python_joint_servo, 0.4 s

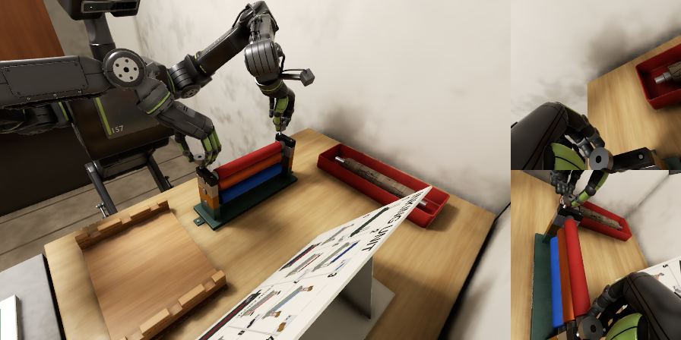R joints 119 26 -96 104 -79 57 -153, 432 36 1000, 0 0 -100, 58 82 0, 21, tips 15 29 124, 21 66 125, 4 64 125, -12 61 122, -27 63 109. L joints 138 35 -130 95 108 -113 148, 437 305 1001, -1 0 -100, 29 -96 0, 21, tips 15 -30 124, 21 -67 125, 4 -65 125, -12 -60 121, -27 -62 109. Torso joints 284. Base. Camera 867 -193 1321, -59 55 -60, 67 75 3
right.servo_j([2.076, 0.454, -1.671, 1.818, -1.381, 0.991, -2.673])
right.gripper.move(0.021)
right.move_thumb(0.015, 0.029, 0.124)
right.move_index(0.021, 0.066, 0.125)
right.move_middle(0.004, 0.064, 0.125)
right.move_ring(-0.012, 0.061, 0.122)
right.move_little(-0.027, 0.063, 0.109)
left.servo_j([2.403, 0.611, -2.267, 1.665, 1.888, -1.973, 2.580])
left.gripper.move(0.021)
left.move_thumb(0.015, -0.030, 0.124)
left.move_index(0.021, -0.067, 0.125)
left.move_middle(0.004, -0.065, 0.125)
left.move_ring(-0.012, -0.060, 0.121)
left.move_little(-0.027, -0.062, 0.109)
torso.move(0.284)
base.move(0.000, 0.000, 0.000)

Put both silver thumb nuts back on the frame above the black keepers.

right.servo_j([2.072, 0.453, -1.695, 1.843, -1.425, 0.976, -2.606])
right.gripper.move(0.005)
right.move_thumb(0.018, 0.057, 0.114)
right.move_index(0.020, 0.047, 0.119)
right.move_middle(0.005, 0.058, 0.122)
right.move_little(-0.027, 0.064, 0.109)
left.servo_j([2.392, 0.625, -2.267, 1.698, 1.863, -1.949, 2.573])
left.gripper.move(0.006)
left.move_thumb(0.016, -0.044, 0.120)
left.move_index(0.021, -0.056, 0.122)
left.move_middle(0.005, -0.059, 0.123)
